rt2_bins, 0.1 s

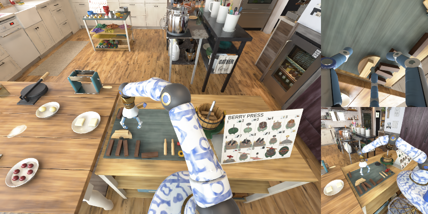R 506 332 105, -11 0 -99, -99 -4 11, 81, tips 0 -65 147, 35 20 147, -36 20 146. Base. Camera 20 153 795, 68 1 -74, 2 -100 0

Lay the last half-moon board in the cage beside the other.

0 128 128 128 128 128 128 109 128 128 128 128 128 128 128 128 128 128 142 128
